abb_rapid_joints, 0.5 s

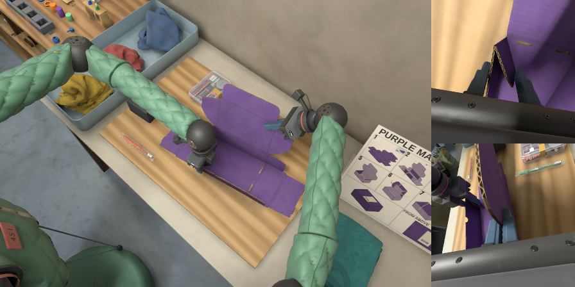R joints 71 40 -71 74 125 -86 -67, 875 -189 214, -33 71 -63, 95 24 -22, 2. L joints 74 21 -91 104 73 -87 7, 670 -89 70, 0 0 -100, 97 23 0, 43. Torso joints 698. Base. Camera 376 -477 1108, 32 35 -88, 72 -69 -1
T_ROB_R: MoveAbsJ [71.4,40.0,-70.6,74.3,124.7,-86.3,-67.1], vmax, fine, tool0;
T_ROB_R: g_MoveTo 2.5;
T_ROB_L: MoveAbsJ [73.9,21.2,-91.2,104.0,73.3,-86.7,6.9], vmax, fine, tool0;
T_ROB_L: g_MoveTo 42.7;
Set_torso [697.8];
Set_base [0.0,0.0,0.0];

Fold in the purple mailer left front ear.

T_ROB_R: MoveAbsJ [71.0,40.1,-70.8,74.7,124.6,-85.8,-66.8], vmax, fine, tool0;
T_ROB_R: g_MoveTo 0.0;
T_ROB_L: MoveAbsJ [75.8,22.0,-89.6,104.7,75.6,-88.4,6.3], vmax, fine, tool0;
T_ROB_L: g_MoveTo 78.7;
Set_base [0.0,0.1,0.0];
